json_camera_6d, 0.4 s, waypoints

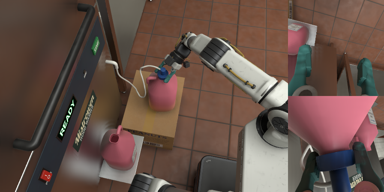R 82 -94 1187, -60 71 36, 59 70 -40, 51. L 9 298 736, 5 47 88, -22 87 -45, 72. Camera 1329, -4 -47 -88
{"right": {"position": [0.082, -0.094, 1.187], "rotation": [0.539, 0.024, 0.842, 0.593, 0.699, -0.400], "gripper": 0.051}, "left": {"position": [0.009, 0.298, 0.736], "rotation": [0.975, 0.170, -0.142, -0.217, 0.865, -0.452], "gripper": 0.072}}

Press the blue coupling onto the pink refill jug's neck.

{"right": {"position": [0.083, -0.093, 1.187], "rotation": [0.543, 0.021, 0.839, 0.593, 0.699, -0.401], "gripper": 0.041}, "left": {"position": [0.009, 0.296, 0.736], "rotation": [0.975, 0.170, -0.143, -0.217, 0.864, -0.454], "gripper": 0.072}}
